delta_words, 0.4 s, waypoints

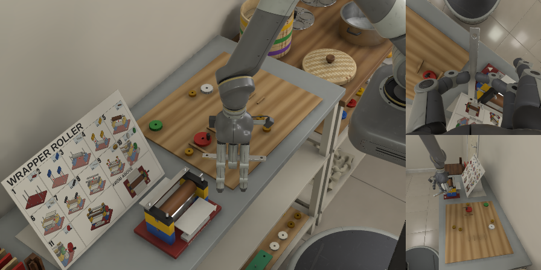R 63 1248 1133, 0 100 0, -7 0 -100, 9, tips 0 -19 157, 30 95 176, 0 13 160, -30 108 170. Base. Camera 1397, -1 71 70, 100 2 0

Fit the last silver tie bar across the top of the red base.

R left 71 up 21 near 70 ccw 29 close 9t500511494i500500500m500481488r500500500 B500500500
